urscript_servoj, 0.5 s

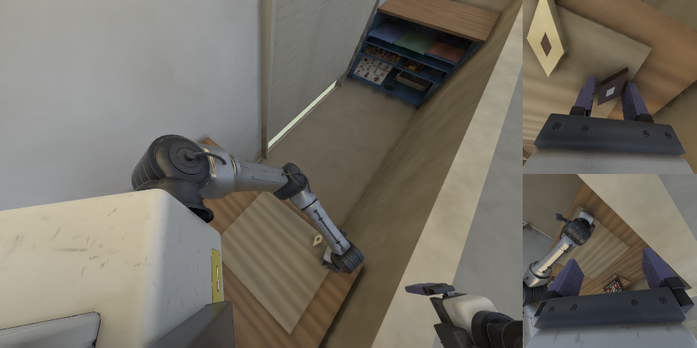R joints 84 29 -79 107 88 -99 78, 480 -80 1244, 0 0 -100, 0 -100 0, 94. L joints 44 15 -83 74 48 -74 -69, 461 41 846, 0 0 -100, 75 -66 0, 44. Torso joints 538. Base. Camera 170 63 1668, 8 46 -88, 99 -16 0
servoj([1.4703, 0.5041, -1.3841, 1.8752, 1.5273, -1.7287, 1.3595]) # right
rq_move(0) # right
servoj([0.7641, 0.2614, -1.4401, 1.2895, 0.8377, -1.2855, -1.2047]) # left
rq_move(136) # left
set_torso([0.538])
set_base([0.000, 0.000, 0.0000])

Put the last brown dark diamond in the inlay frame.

servoj([0.7638, 0.2623, -1.4400, 1.2902, 0.8373, -1.2852, -1.2048]) # left
rq_move(251) # left
set_base([0.000, 0.000, -0.0002])
